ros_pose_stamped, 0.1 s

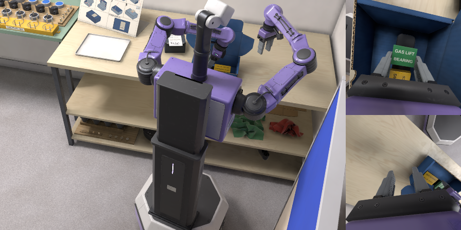R 557 -163 949, -1 0 -100, -86 51 1, 44. L 513 104 791, -9 33 -94, 97 24 -1, 54. Base. Camera -1125 -389 2081, 65 27 -71, 43 -90 4
right_pose: {position: {x: 0.5572, y: -0.1626, z: 0.9485}, orientation: {x: 0.493, y: -0.870, z: -0.002, w: 0.003}}
right_gripper: {position: 0.0440}
left_pose: {position: {x: 0.5127, y: 0.1043, z: 0.7909}, orientation: {x: -0.607, y: -0.775, z: -0.105, w: 0.139}}
left_gripper: {position: 0.0540}
base: {forward: 0.0000, left: 0.0000, turn_left: 0.000}

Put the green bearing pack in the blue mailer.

right_pose: {position: {x: 0.5568, y: -0.1627, z: 0.9485}, orientation: {x: 0.493, y: -0.870, z: -0.002, w: 0.003}}
left_pose: {position: {x: 0.5120, y: 0.1036, z: 0.7807}, orientation: {x: -0.607, y: -0.776, z: -0.105, w: 0.137}}
left_gripper: {position: 0.0441}
